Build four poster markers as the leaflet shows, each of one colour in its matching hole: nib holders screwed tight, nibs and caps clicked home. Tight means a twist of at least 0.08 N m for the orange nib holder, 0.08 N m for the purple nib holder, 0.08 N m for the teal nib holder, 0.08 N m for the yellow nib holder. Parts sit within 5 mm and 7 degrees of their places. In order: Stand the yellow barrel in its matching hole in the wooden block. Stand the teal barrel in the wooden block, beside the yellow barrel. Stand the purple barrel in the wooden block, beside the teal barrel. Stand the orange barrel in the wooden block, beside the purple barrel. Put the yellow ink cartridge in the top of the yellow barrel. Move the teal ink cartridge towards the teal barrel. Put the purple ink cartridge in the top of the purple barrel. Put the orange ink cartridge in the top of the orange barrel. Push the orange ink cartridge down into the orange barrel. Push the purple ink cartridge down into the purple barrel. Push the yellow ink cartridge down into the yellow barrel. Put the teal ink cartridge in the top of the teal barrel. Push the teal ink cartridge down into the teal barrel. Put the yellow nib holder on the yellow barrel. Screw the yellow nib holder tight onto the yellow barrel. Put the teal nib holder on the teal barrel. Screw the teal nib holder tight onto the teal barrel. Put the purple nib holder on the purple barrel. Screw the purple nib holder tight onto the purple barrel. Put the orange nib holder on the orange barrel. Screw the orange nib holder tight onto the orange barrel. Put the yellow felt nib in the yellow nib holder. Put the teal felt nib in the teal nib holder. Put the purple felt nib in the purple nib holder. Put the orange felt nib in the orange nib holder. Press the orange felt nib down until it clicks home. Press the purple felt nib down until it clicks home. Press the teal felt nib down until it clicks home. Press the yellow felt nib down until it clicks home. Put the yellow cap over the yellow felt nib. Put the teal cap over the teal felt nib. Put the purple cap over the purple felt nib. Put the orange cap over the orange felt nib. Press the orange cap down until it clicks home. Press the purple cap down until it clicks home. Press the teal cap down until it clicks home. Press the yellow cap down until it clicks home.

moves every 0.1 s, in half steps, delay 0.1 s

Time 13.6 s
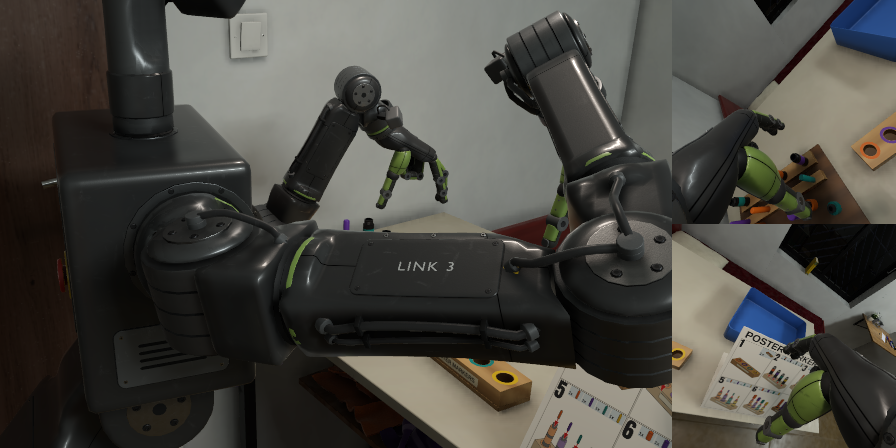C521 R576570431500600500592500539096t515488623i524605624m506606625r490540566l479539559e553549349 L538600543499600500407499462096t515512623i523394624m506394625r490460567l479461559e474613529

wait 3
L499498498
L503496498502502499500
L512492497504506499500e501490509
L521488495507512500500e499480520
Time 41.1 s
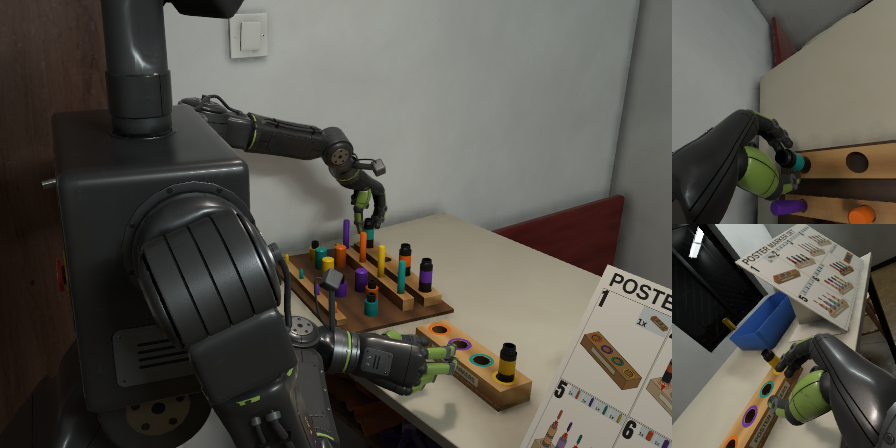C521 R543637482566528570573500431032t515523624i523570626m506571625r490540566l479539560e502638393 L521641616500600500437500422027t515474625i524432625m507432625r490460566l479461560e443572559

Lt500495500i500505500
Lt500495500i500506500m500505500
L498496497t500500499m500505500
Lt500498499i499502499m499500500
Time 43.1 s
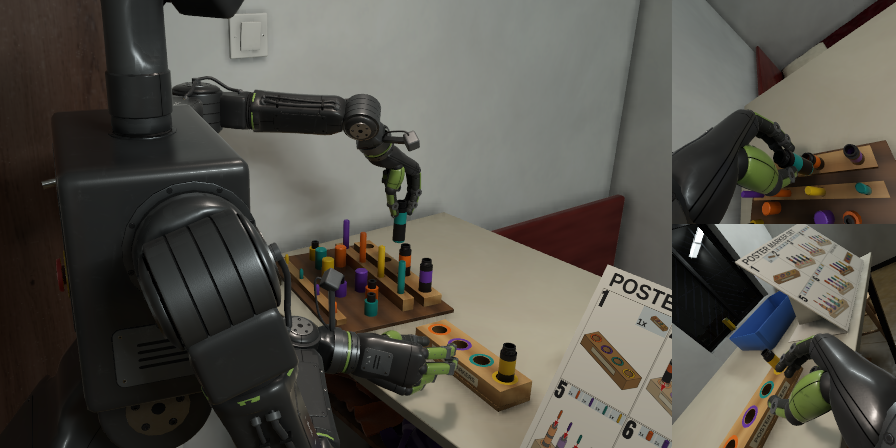C521 R543637482566528570573500431032t515523624i523570626m506571625r490540566l479539560e502637393 L537617570499600500430499429016t515469624i524438626m506437625r490458557l478459551e445565559

L534504394498506501500
L534504394
L536506396500504500500e560500488
L536508396500506500500
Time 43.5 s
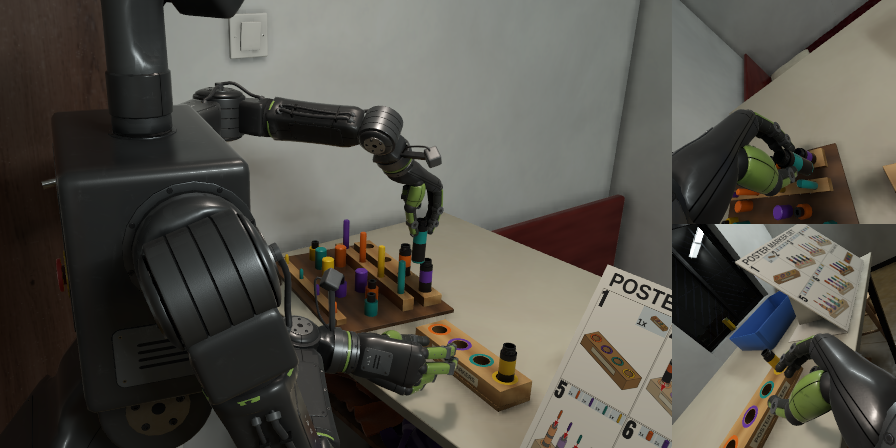C521 R543637482566528570573500431032t515523624i523570626m506571625r490540566l479539560e502637393 L545618548499600500427499431016t515469624i524438626m506437625r490457556l478458551e457567557

L536508396500506500500
L536512396498506501500
L534512397500506500500
L534514397500506500500e575512461
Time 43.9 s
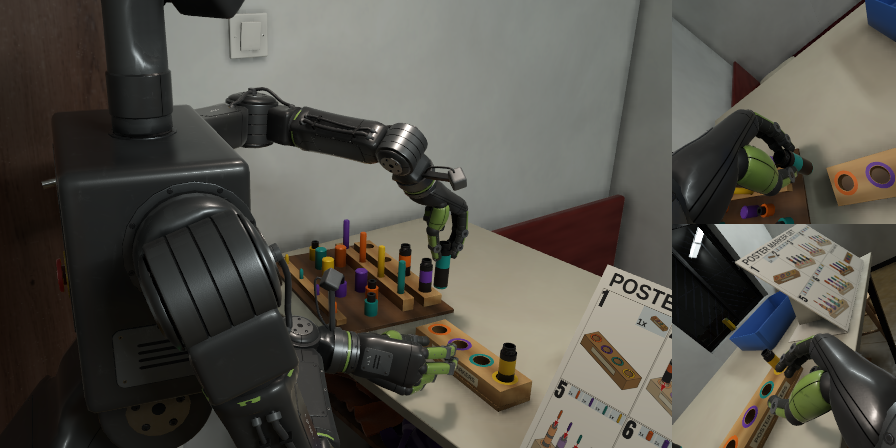C521 R543637482566528570573500431032t515523624i523570626m506571625r490540566l479539560e502637393 L553621526498600500424498435016t515469624i524438626m506437625r490457556l478458551e472569551

L534518397500506500500e574510457
L535522399500506500500e571512454
L531526406500506500500
L527526419500504500500
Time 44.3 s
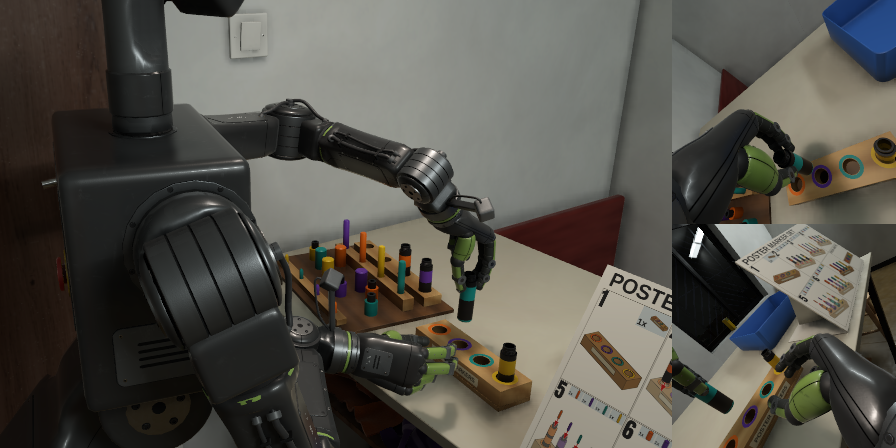C521 R543637482566528570573500431032t515523624i523570626m506571625r490540566l479539560e502638393 L561626505498600500421498438016t515469624i524438626m506437625r490457556l478458551e488572541

L516530445500504500500
L507530471
L502516492
hold
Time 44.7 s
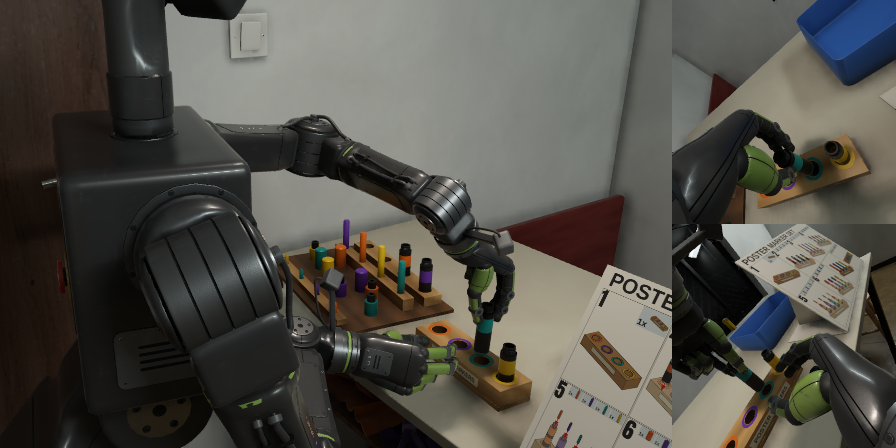C521 R543637482566528570573500431032t515523624i523570626m506571625r490540566l479539560e502638393 L564632495498600500420498440016t515469624i524438626m506437625r490457556l478458550e493576536

L499498498
hold
L499498498
L499504498501500497500
L498510497499500496500
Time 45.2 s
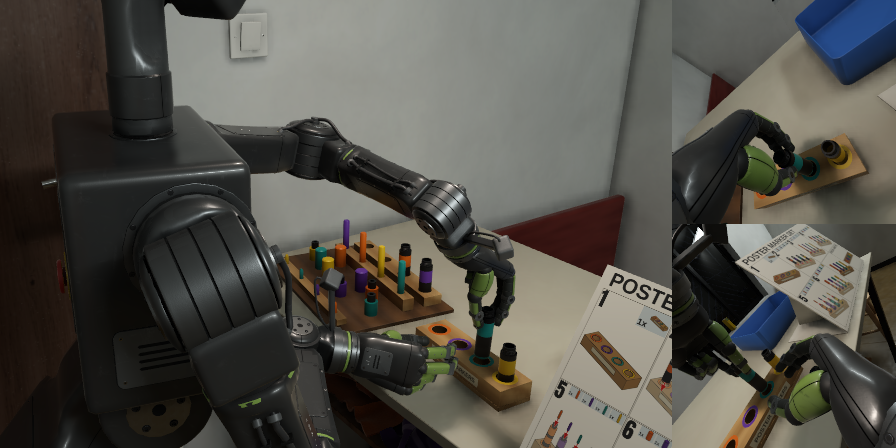C521 R543637482566528570573500431032t515523624i523570626m506571625r490540566l479539560e502638393 L564633495498600500420498440016t514469624i524438626m506437625r490457556l478458550e492577536

L498512497
L498510497
L499512498
L499514498
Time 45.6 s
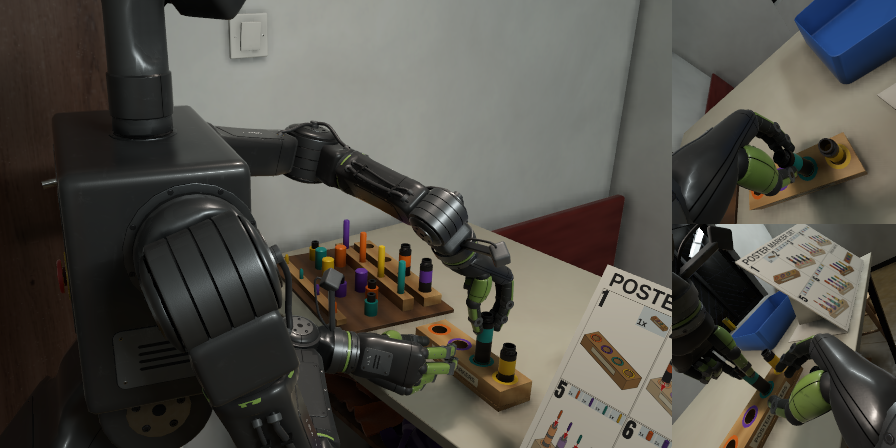C521 R543637482566528570573500431032t515523624i523570626m506571625r490540566l479539560e502638393 L564636495500600499420500440016t514469624i524438626m506437625r490457556l478458550e492578536

hold
L498500497
hold
L499498498
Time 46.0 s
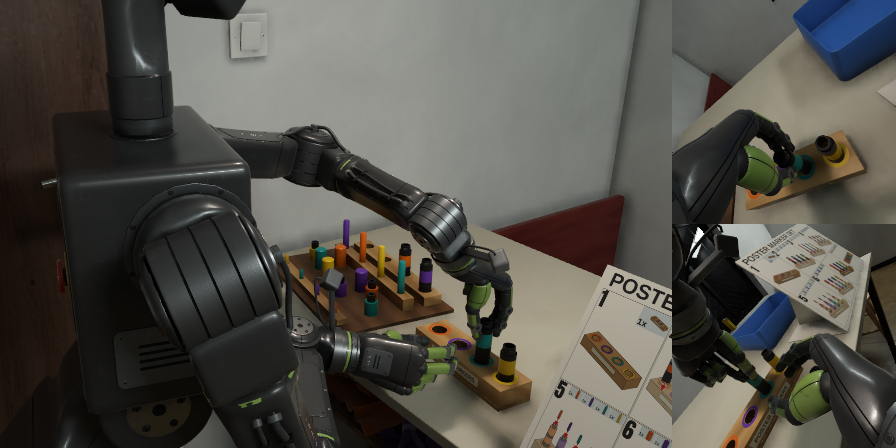C521 R543637482566528570573500431032t515523624i523570626m506571625r490540566l479539560e502638393 L564637495500600499420500440016t514469624i524438626m506437625r490457556l478458550e492579536

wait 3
L500498500
hold
L499498498
hold
hold
L498512497501500497500
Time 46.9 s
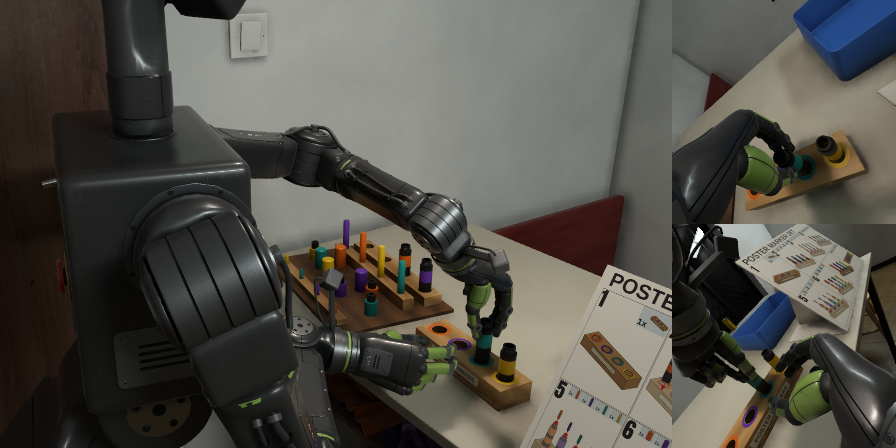C521 R543637482566528570573500431032t515523624i523570626m506571625r490540566l479539560e502638393 L564638495500600499420500440016t514469624i524438626m506437625r490457556l478458550e492579536

L498524497e499508498
L499520498
L499508498t502490497i499507498m500505498
Lt501497499i500502499m500502499
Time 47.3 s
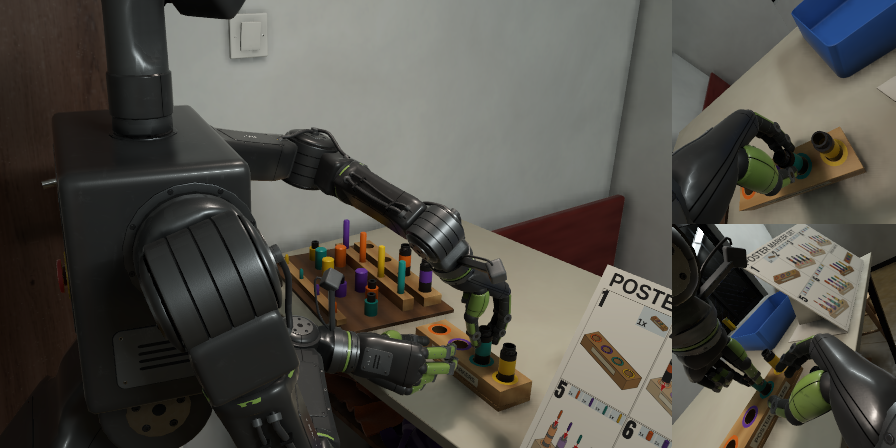C521 R543637482566528570573500431032t515523624i523570626m506571625r490540566l479539560e502638393 L564642495501600500420500440016t514469624i524438626m506437625r490457556l478458550e492581536

L499500498502500499500t500501500i500499500m500499500
Lt500503500i500496500m500496500
Lt500504500i500495500m500494500
Lt500509500i500489500m500489500r500502504l501502504
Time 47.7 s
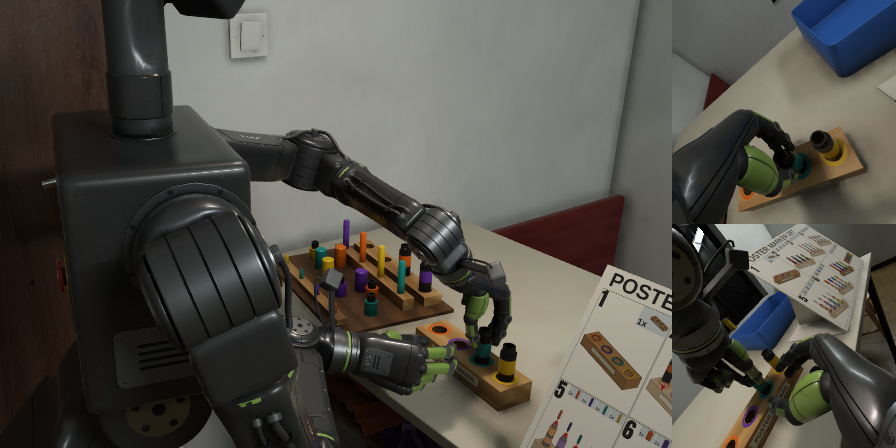C521 R542637482566528570573500432032t515523624i523570626m506571625r490540566l479539560e502638393 L564642495501600500420501440021t515471624i525435626m506435625r490457556l478458550e492581536

Lt500507500i499492500m500494500l500501503
Li499496500r500502507l501502506
L498496497r500500504l500501503
Lr500500504l500500502
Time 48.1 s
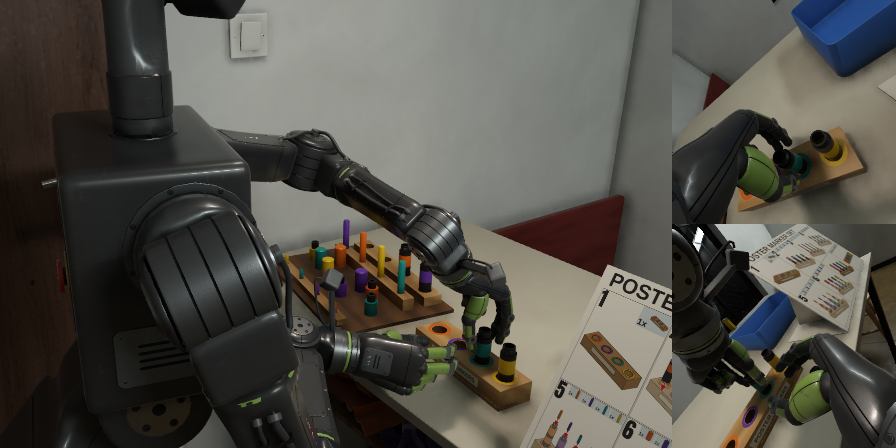C521 R543637482566528570573500431032t515523624i523570626m506571625r490540566l479539560e502638393 L564642495501600500420501440036t515479624i524427626m506427625r490459561l478460555e492581536

L499494498l500500502
L499478498r500500502
L498460501
L496444515500506500500r500501501l500500502
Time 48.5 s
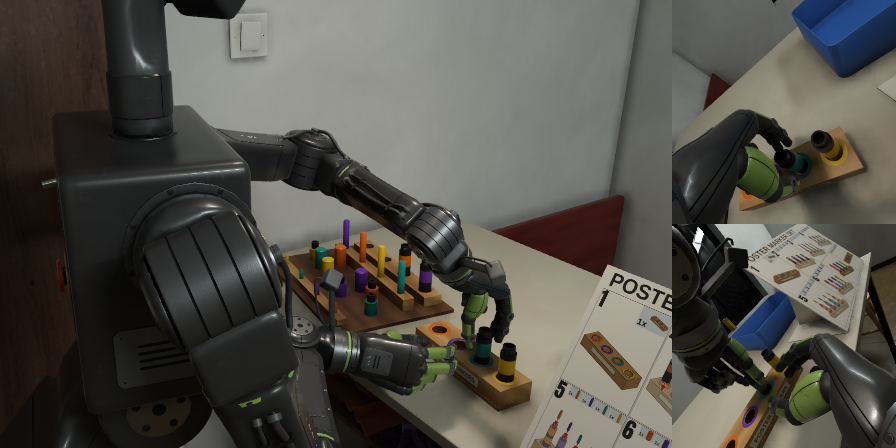C521 R543637482566528570573500431032t515523624i523570626m506571625r490540566l479539560e502638393 L564639495502600500420501440036t515479624i524428626m506427625r490459564l478461558e491579537

L491436533500512500500r500501501
L484446562500518500500e446460552
L478462585501524502500
L476478596501526502500
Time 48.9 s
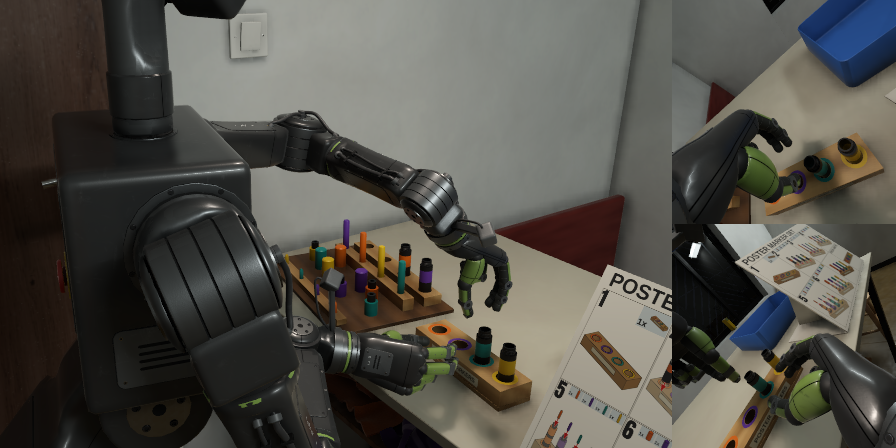C521 R543637482566528570573500432032t515523624i523570626m506571625r490540566l479539560e502638393 L561628505501600500414501448036t515479624i524428626m506427625r490460565l478460559e481572546

L475484599500526500500
L474488597500526500500
L476492596501526502500
L476496596501526502500e429486524
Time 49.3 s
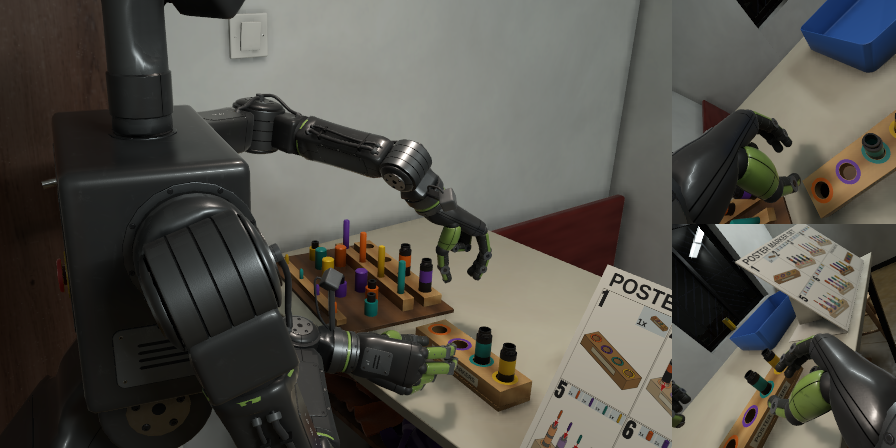C521 R542637482566528570573500432032t515523624i523570626m506571625r490540566l479539560e502638393 L556625527501600500406500466036t515479624i524428626m506427625r490460566l478460559e463569555

L475498599500526500500e438484518
L475502599500526500500
L476508596501526502500
L479514587503524501500
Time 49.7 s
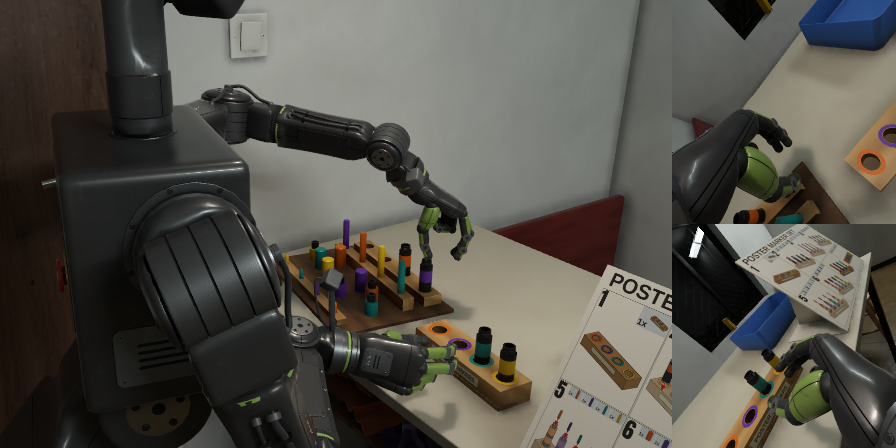C521 R542637482566528570573500432032t515523624i523570626m506571625r490540566l479539560e502638393 L551626548500600499401500485036t515479624i524428626m506427625r490460566l478460559e452568558

L482520573502522499500
L485524546500516500500
L493526522501508502500
L498516504503504501500
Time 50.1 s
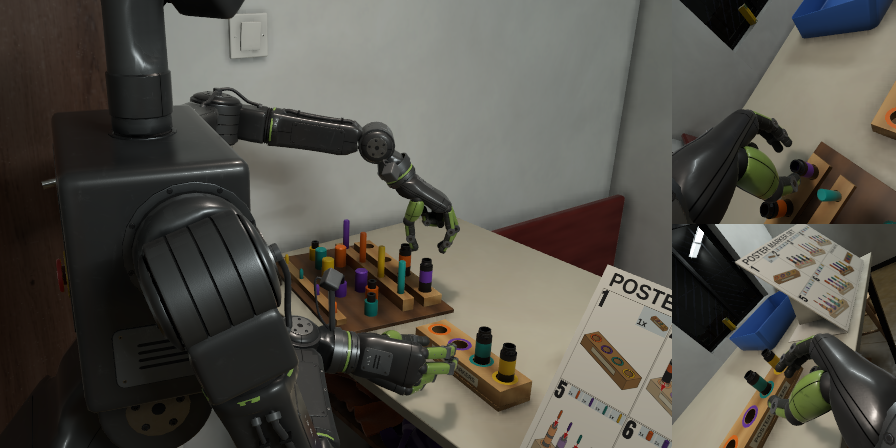C521 R543637482566528570573500432032t515523624i523570626m506571625r490540566l479539560e502638393 L548631562500600499400500498036t515479624i524428626m506427625r490460566l478460559e450570558

hold
hold
L499496498
L499498498
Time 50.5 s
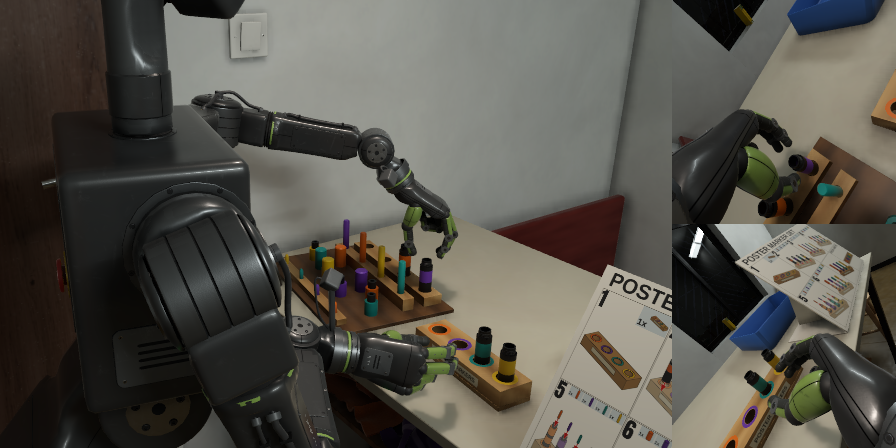C521 R543637482566528570573500431032t515523624i523570626m506571625r490540566l479539560e502638393 L548633562500600500400500499036t515479624i524428626m506427625r490460566l478460559e450570558

L499510498
L499524496
L499534496
L498538497t500495500i500506500m500504501
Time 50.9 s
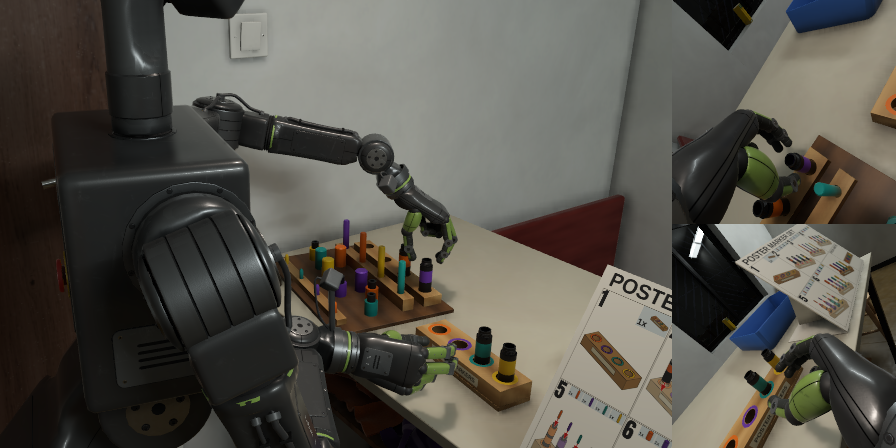C521 R543637482566528570573500431032t515523624i523570626m506571625r490540566l479539560e502638393 L548637562499600500400499499036t515479624i524428626m506427625r490460566l478460559e451572558

L499526498
L499510498t500495500i500506500m500505500
L501500497499500498500t500496500i500506500m500506500
Lt500496500i500506500m500506500
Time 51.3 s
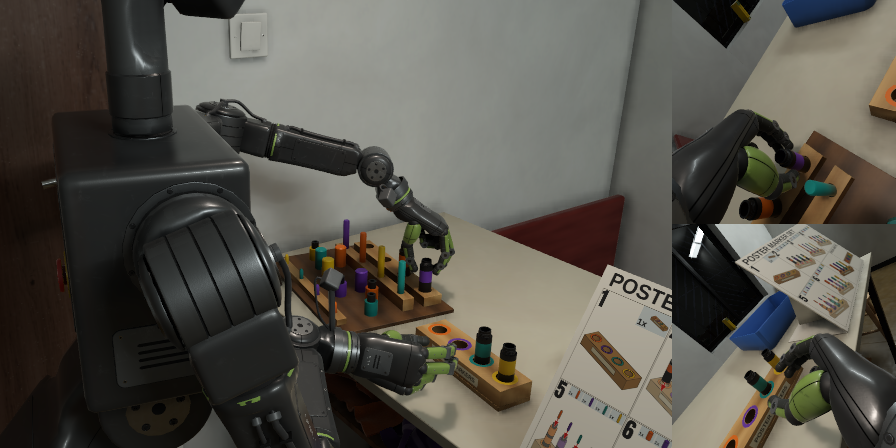C521 R543637482566528570573500431032t515523624i523570626m506571625r490540566l479539560e502638393 L548641563500600499400500499025t515473624i524435626m506433625r490460566l478460559e451574558

Lt500496500i500506500m500505500
Lt500498500i500502500m500506500
Lt500501500i500501499m500506500
Lt501497499i500504499m500501499
